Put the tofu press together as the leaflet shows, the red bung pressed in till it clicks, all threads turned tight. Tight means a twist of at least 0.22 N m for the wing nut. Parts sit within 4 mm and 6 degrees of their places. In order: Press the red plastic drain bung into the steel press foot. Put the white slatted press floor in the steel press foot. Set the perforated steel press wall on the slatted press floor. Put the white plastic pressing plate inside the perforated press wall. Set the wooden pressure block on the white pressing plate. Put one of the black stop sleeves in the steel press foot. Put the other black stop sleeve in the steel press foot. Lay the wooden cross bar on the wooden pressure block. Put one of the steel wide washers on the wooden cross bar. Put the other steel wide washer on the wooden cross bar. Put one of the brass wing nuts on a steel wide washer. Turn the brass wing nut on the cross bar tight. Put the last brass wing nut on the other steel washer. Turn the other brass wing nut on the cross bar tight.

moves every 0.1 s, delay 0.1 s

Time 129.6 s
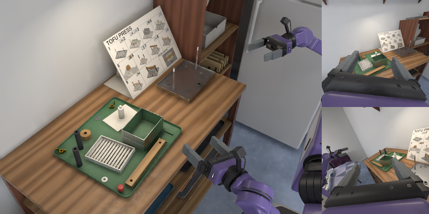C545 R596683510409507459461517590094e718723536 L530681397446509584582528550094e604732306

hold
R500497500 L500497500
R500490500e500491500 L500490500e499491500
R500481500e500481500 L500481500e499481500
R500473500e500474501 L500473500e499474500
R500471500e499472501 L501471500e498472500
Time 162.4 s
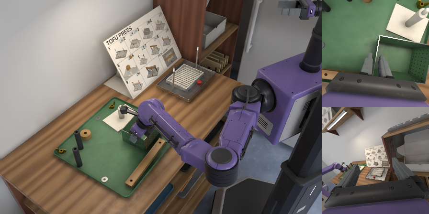C545 R634670576401507515516517597094e750710531 L477750460467592520552500586005e545689382

hold
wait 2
L501484500
L501468501
L503448505500501500500
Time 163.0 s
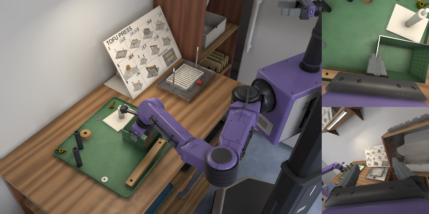C545 R633670576401507515516517597094e750710531 L477748460467592519552501586003e545689382

L506439510501501500500e497490502
L511435521e489490505
L516440531501501500500e481490509
L522451543501502500500e471492516
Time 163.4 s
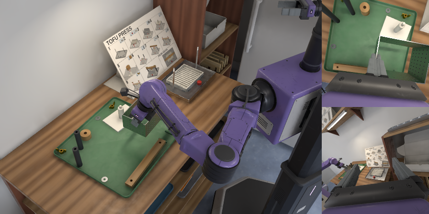C545 R634670575401507515516517597094e750709531 L479729464467592519553501585003e544686383

L526462551e464495521
L530471557501502500500e457496530
L532477560e454497535
L532480560502502500500
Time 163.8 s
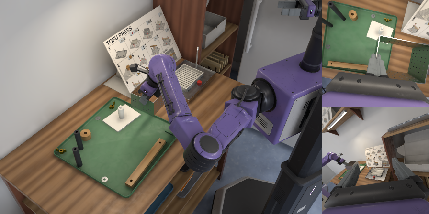C545 R633670576401507515516517597094e750709531 L488716481467592519554502584003e533683390

L532482561
L532482561502502499500
L533483561501502499500
L533483561501502499500
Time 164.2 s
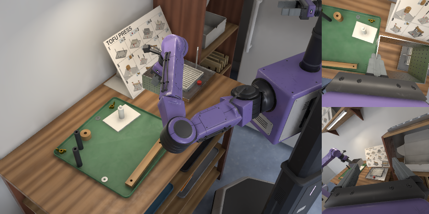C545 R633670576401507515516517597094e750709531 L499710501467592520555501583003e516684407

Re500500500 L533482561e469510578
L533481561502502500500
L533481561
L533485561502503500500
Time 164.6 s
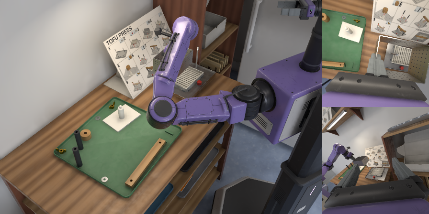C545 R633670576401507515516517597094e750709531 L510705522468592521556501583003e504688434

L533491560
L531507556
L527525550501502500500
L519544536
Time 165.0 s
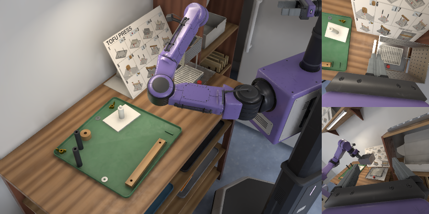C545 R633670576401507515516517597094e750709531 L521704542468592522558501582003e503685458

L512558522e503536514
L506566509
L502568502
L501560499
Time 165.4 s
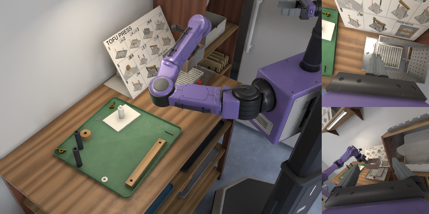C545 R633670576401507515516517597094e750709531 L525723550468592522559501581003e505694467

L501550498
L501532498
hold
hold
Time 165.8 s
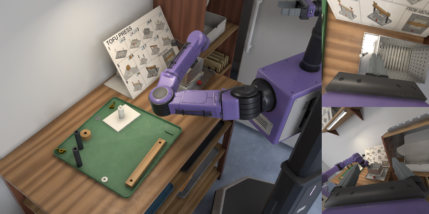C545 R633670576401507515516517597094e750709531 L525739550468592522559501581003e505703464

hold
hold
L500504500503500498500
L500508500503501498500
L500511500503501498500
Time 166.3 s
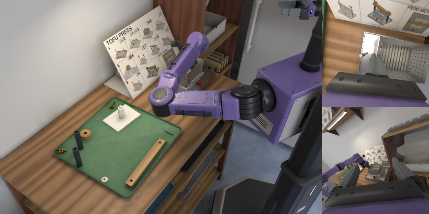C545 R634670576401507515516517597094e750709531 L525741550469592523559500581003e505705463

L500510500
L501509500
L501509500
L501506499
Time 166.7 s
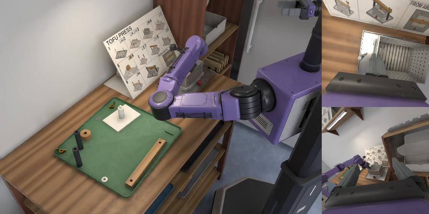C545 R633670576401507515516517597094e750709531 L525744550470592524560498580003e506706462

hold
hold
hold
L500500500500500500512
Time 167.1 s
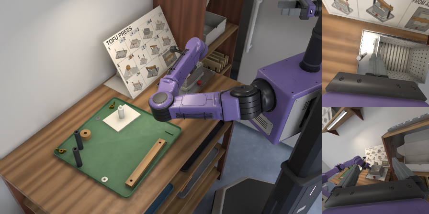C545 R633670576401507515516517597094e750709531 L525746550470592525560498580003e506707461

hold
hold
L500501500
hold
hold
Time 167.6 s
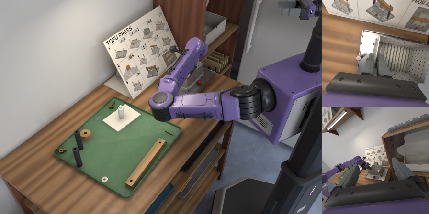C545 R634670576401507515516517597094e750709531 L525746550470592525560498580015e506707461

hold
L500485500
L500468500
L500450500e498480508
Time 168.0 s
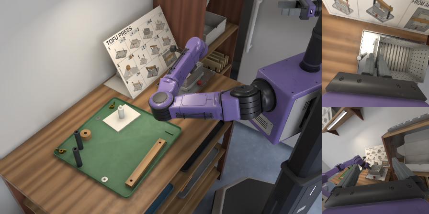C545 R633670576401507515516517597094e750709531 L525744550470592525560498580015e506707461

L500442499e498476509
L495441496
L487447490500501500500
L473467480500502500500
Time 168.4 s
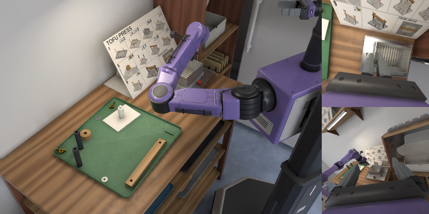C545 R634670576401507515516517597094e750709531 L524725549470592525560498580015e505699464

L460488471500504501500
L452504464500504501500
L449509461500505501530
L449510461500505501500
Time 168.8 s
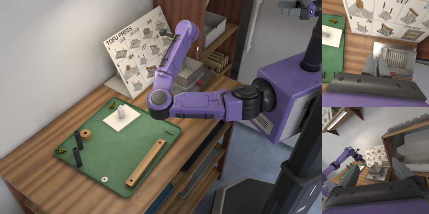C545 R633670576401507515516517597094e750709531 L511720540470592526563498577015e503695452

L449510461500505501500
L449510462500504501500
L449510461500504501500
L449510461501504501500
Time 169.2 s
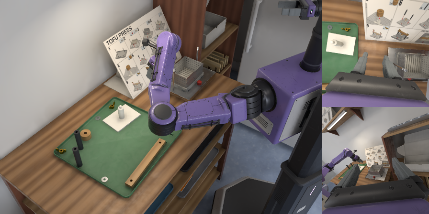C545 R634670576401507515516517597094e750709531 L493724527471592528568499574045e505692431

L449510461501505501500
L449511461501505501500
L449510462500505501500
L449511462500504501500
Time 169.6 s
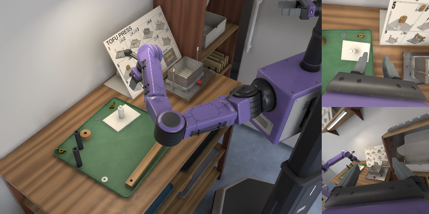C545 R634670575401507515516517597094e750709531 L476727513472591531572499569045e510687417

L451514464500504502500
L463520472
L477525482500502501500
L490520492
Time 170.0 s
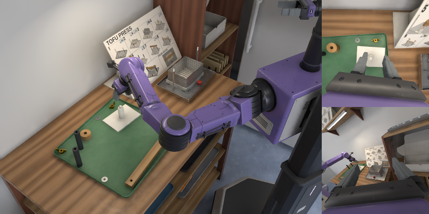C545 R633670575401507515516517597094e750709531 L460734502472591532575500566045e514685410

L497512497
hold
hold
hold
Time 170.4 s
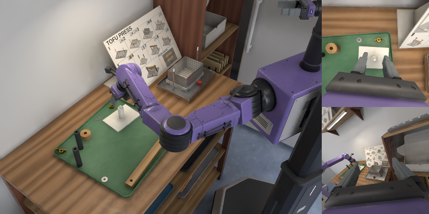C545 R634670576401507515516517597094e750709531 L459737501472591532575500566045e514685409

hold
L500510501
L501521501
L501532501
L500535501
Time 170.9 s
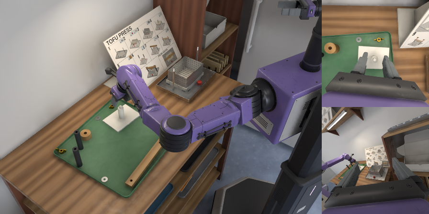C545 R634670576401507515516517597094e750709531 L459740501472591532575500566045e514685410

L500530500
L500522500
L501512499
hold
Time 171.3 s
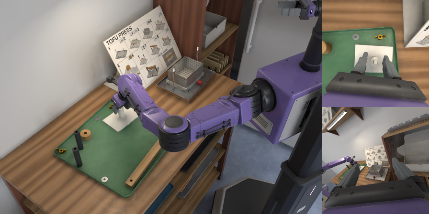C545 R633670576401507515516517597094e750709531 L459750501472591532575500566045e513686411

hold
L500500500
L500500500500500500460
L500500500500500500460
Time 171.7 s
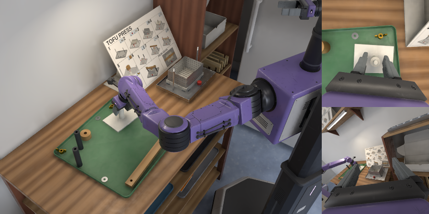C545 R634670576401507515516517597094e750709531 L459752501472591532575500566045e513686411

L500500500500500500475
hold
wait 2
L500484500
L500466501
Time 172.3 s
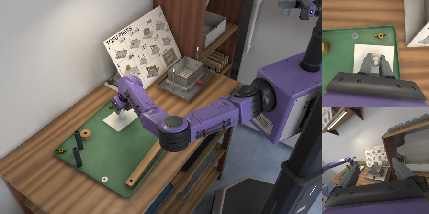C545 R634670576401507515516517597094e750709531 L459752501472591532575500566025e513687411

L503447503501499500500e503493497
L509440508
L522446519500498500500
L534457531
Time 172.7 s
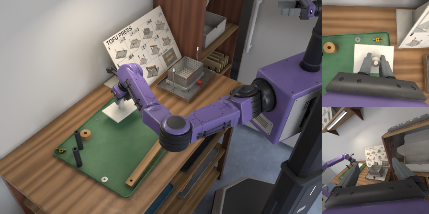C545 R633670575401507515516517597094e750709531 L461735502472590532575500567025e514685410

L543467539500498500500
L546472543
L548473543
L549473543500499500500
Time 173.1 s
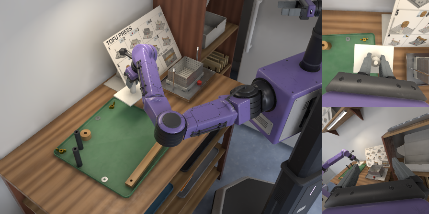C545 R633670576401507515516517597094e750709531 L475724515471590531573500568025e510687416

L548474543500498500500e484512547
L548474544e486513553
L548475544500498500500
L549474544
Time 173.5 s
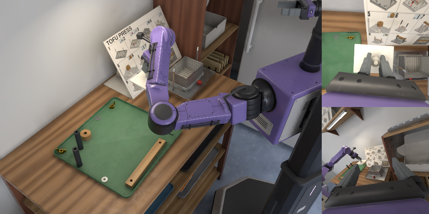C545 R633670576401507515516517597094e750709531 L491715530470590531572500569025e505691431

L549474543500498500500
L549474543
L548474543501498500500
L548475543
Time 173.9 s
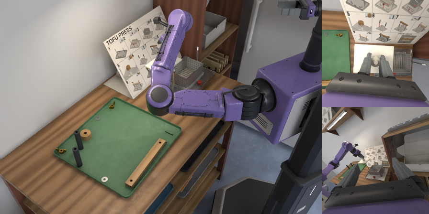C545 R633670576401507515516517597094e750709531 L508706545470591529570500571025e503691452

L549479543501499500500
L549488543500499500500e518488558
L545508539500499500500
L538530533500499500500
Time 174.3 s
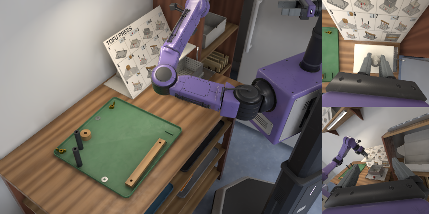C545 R634670576401507515516517597094e750709531 L525700559469591529569500572025e507685472

L525550522
L513560512
L504558504501500500500
L501549500
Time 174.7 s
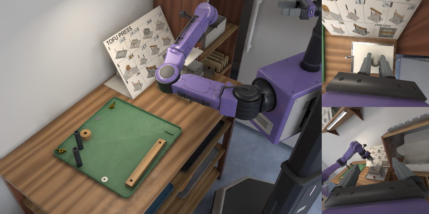C545 R633670576401507515516517597094e750709531 L533719567469591529568500573025e511694482

L500531499
hold
hold
L500500499
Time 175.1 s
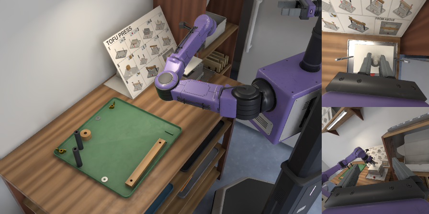C545 R634670576401507515516517597094e750709531 L533726567469590529568500573025e510699480

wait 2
L500505499
L500510499
L500512499499499500500
L500510499
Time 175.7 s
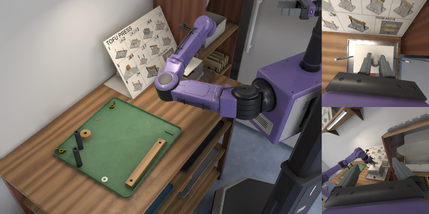C545 R634670576401507515516517597094e750709531 L533728567469590529568500573025e510700480

L501506499
hold
hold
hold
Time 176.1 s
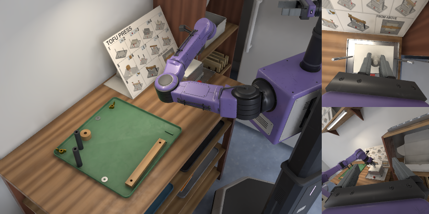C545 R634670575401507515516517597094e750709531 L533730567468590530568500574025e510701480

L500497500e501501502
L500492500
L500491500
hold
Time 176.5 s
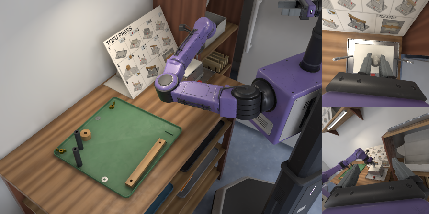C545 R633670576401507515516517597094e750709531 L533729567469591528568501573025e511701480

hold
hold
hold
L500503500
L501506500501501500500
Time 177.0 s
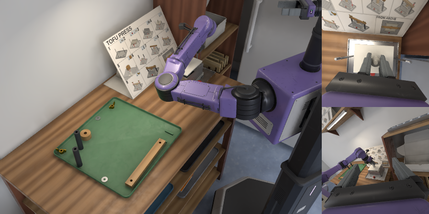C545 R633670576401507515516517597094e750709531 L533728567469591528568501573025e511700481

L501508500
L500507500
L500504500
hold
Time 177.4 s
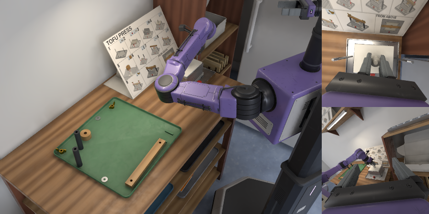C545 R634670576401507515516517597094e750709531 L533730567469590529568500573025e511702480

hold
hold
L500513499
L500526500
L500537499
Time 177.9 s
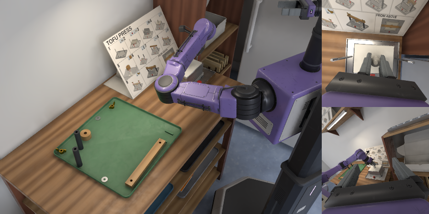C545 R634670576401507515516517597094e750709531 L533731567469590529568500573025e511702480

L500539500
L500533500
L500523500
L501512500
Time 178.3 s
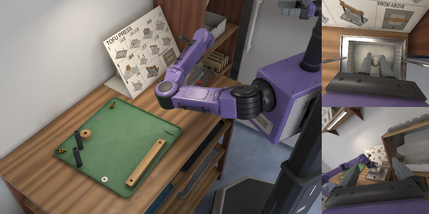C545 R633670576401507515516517597094e750709531 L533744567469591529568500573025e511709478

L501505499500500500515
hold
hold
hold
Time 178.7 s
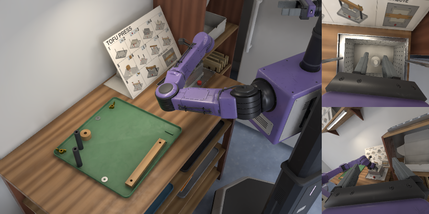C545 R634670576401507515516517597094e750709531 L534747567469590529568500573040e512710477

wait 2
L500483500500499500500
L499466500500497500500
L499447500500493500500e499473512
L496440497500489500500e500467514
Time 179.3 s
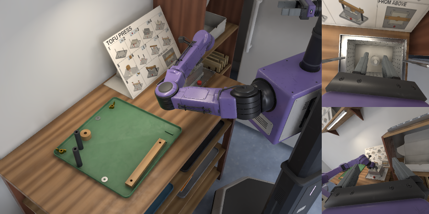C545 R633670576401507515516517597094e750709531 L533743567469590529568500574040e511708478

L484443490500484501500e496466504
L469455481500481501500e492471491
L454476473500481501500
L445495468500483500500
